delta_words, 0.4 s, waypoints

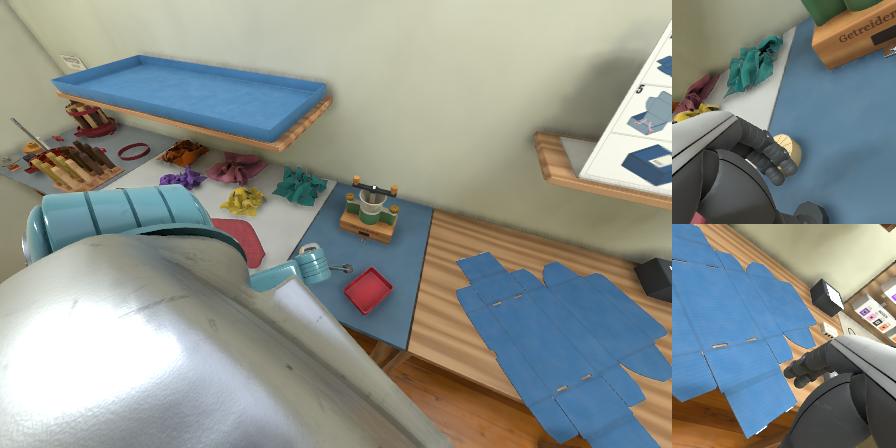R 531 544 -124, 0 100 0, 73 0 68, 96, tips 15 -12 123, 21 106 124, 4 106 125. L -65 640 355, 0 100 0, 27 0 -96, 40, tips 15 -19 125, 23 -74 126, 6 -75 126. Base. Head 47 50. Camera 699, 0 77 64, 100 0 0

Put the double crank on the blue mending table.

R right 0 L right 79 up 111 away 89 cw 17 open 2t500501500i500499500m501500500 B500500500 E499500
